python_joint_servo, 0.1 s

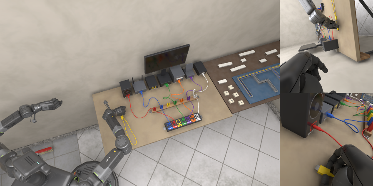R joints 86 23 -104 72 43 -66 123, 665 -152 -4, 26 22 -94, 65 -76 0, 4, tips 18 33 106, 18 60 108, 7 44 66, -10 40 58, -21 40 53. L joints 60 77 -48 121 81 -36 -62, 518 270 228, 84 7 -53, -9 100 0, 29, tips 15 -17 124, 15 -77 125, 6 -43 74, -10 -40 66, -21 -39 60. Torso joints 250. Base. Camera 121 -552 1461, 45 17 -88, 29 -96 -4
right.servo_j([1.497, 0.405, -1.818, 1.258, 0.754, -1.151, 2.152])
right.gripper.move(0.004)
right.move_thumb(0.018, 0.033, 0.106)
right.move_index(0.018, 0.060, 0.108)
right.move_middle(0.007, 0.044, 0.066)
right.move_ring(-0.010, 0.040, 0.058)
right.move_little(-0.021, 0.040, 0.053)
left.servo_j([1.045, 1.340, -0.830, 2.107, 1.420, -0.635, -1.090])
left.gripper.move(0.029)
left.move_thumb(0.015, -0.017, 0.124)
left.move_index(0.015, -0.077, 0.125)
left.move_middle(0.006, -0.043, 0.074)
left.move_ring(-0.010, -0.040, 0.066)
left.move_little(-0.021, -0.039, 0.060)
torso.move(0.250)
base.move(0.000, 0.000, 0.000)

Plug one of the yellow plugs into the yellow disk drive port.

right.servo_j([1.500, 0.407, -1.816, 1.264, 0.758, -1.157, 2.150])
right.gripper.move(0.000)
right.move_thumb(0.019, 0.047, 0.098)
right.move_index(0.021, 0.045, 0.099)
right.move_middle(0.007, 0.044, 0.063)
right.move_ring(-0.010, 0.041, 0.057)
right.move_little(-0.021, 0.041, 0.051)
left.servo_j([1.045, 1.339, -0.829, 2.107, 1.420, -0.636, -1.090])
left.move_thumb(0.015, -0.016, 0.124)
left.move_ring(-0.010, -0.040, 0.065)
